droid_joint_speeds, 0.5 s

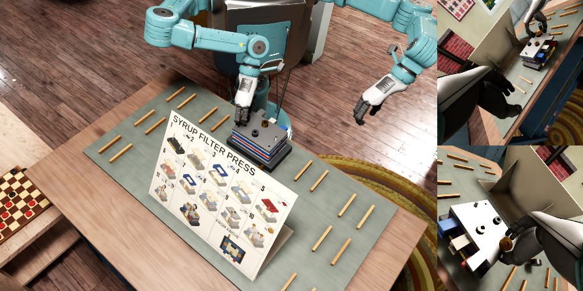R joints 120 25 -107 117 68 -94 122, 507 -113 128, 0 0 -100, 87 -50 0, 41, tips 15 19 124, 24 75 125, 7 75 126. L joints 104 42 -74 71 107 -76 -37, 620 219 209, 0 0 -100, -41 91 0, 34, tips 15 -22 124, 21 -71 125, 4 -71 125. Torso joints 202. Base. Camera 1297 -248 1012, -61 3 -79, 10 99 -3

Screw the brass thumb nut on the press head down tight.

[0.03, 0.48, -0.07, 0.23, -0.26, 0.87, -1.31, 0.55, 0.000, 0.000, 0.000, 0.000, 0.000, 0.000, 0.000, 0.000, 0.000, 0.00, 0.00, 0.00, 0.00, 0.00, 0.00, 0.00, 0.65, 0.000, 0.000, 0.000, 0.000, 0.000, 0.000, 0.000, 0.000, 0.000, 0.000, 0.000, 0.000, 0.000]
